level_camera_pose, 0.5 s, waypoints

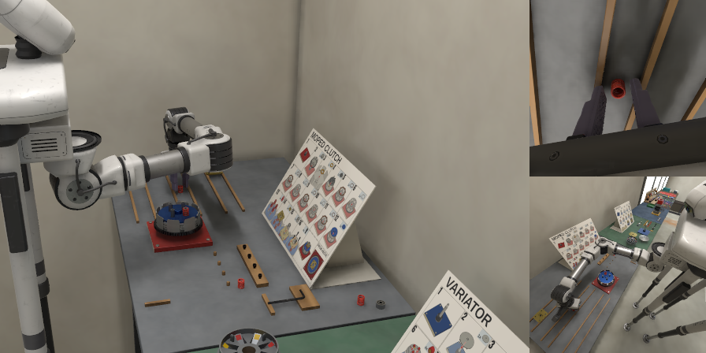R -248 877 1926, 1 100 0, 74 0 67, 30. Base. Camera 903, 1 40 92, 100 -3 0
R438719732501600500574500567030 B500500500

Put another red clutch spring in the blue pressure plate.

R438719732500600500575500566013 B500499500
